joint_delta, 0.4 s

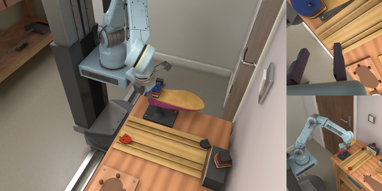R joints 33 28 -25 92 -1 84 21, 409 -362 1019, 8 19 -98, 94 -35 1, 48. Torso joints 468. Base. Camera 630 -936 1635, -27 65 -71, 92 39 1

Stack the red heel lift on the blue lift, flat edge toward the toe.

R557502586529417353142500 B500500500
